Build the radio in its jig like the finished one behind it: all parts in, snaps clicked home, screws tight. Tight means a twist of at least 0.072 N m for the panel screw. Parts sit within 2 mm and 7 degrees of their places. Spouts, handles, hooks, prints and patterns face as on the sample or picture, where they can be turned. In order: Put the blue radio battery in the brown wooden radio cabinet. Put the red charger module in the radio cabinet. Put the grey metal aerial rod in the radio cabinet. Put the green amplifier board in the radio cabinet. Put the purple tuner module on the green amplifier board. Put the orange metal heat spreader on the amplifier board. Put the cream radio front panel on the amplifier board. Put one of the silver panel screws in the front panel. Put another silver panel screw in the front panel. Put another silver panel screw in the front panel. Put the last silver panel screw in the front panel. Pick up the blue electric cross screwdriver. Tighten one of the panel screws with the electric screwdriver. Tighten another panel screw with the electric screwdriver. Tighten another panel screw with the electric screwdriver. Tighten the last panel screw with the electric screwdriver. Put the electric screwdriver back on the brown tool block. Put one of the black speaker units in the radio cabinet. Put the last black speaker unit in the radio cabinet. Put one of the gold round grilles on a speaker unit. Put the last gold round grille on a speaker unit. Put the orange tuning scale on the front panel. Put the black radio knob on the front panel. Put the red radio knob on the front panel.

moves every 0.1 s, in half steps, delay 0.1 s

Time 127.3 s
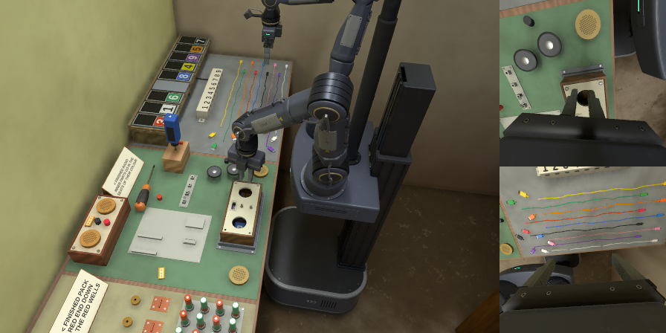C546 R523701595500600500517500599110e599629580 L497742467500600500592500460020e545632432

L403512503
L401516501
L403520501
L403522503
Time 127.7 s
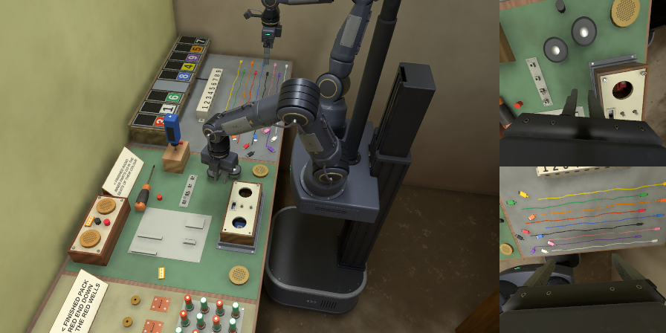C546 R523701595500600500517500599110e599629580 L475745467501600500591499460020e527638434

L407526503
L413530502
L428530501
L448526501
